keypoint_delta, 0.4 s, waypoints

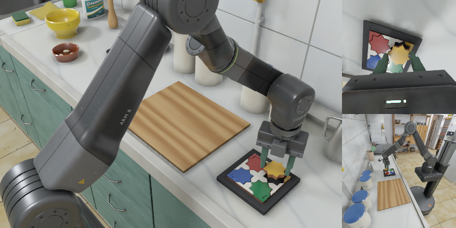R 253 713 652, 0 100 0, 90 1 -43, 52. Base. Camera 773, -1 63 77, 100 2 0

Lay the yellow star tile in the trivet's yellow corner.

R505509498509501496491500504 B500500499
